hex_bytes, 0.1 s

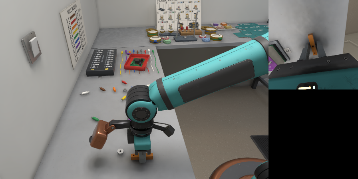R 7 553 418, 0 100 0, 2 0 -100, 25. Base. Camera 1372, -2 56 83, 100 4 0

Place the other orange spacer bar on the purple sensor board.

7FF7FA802800800800EB0800800800
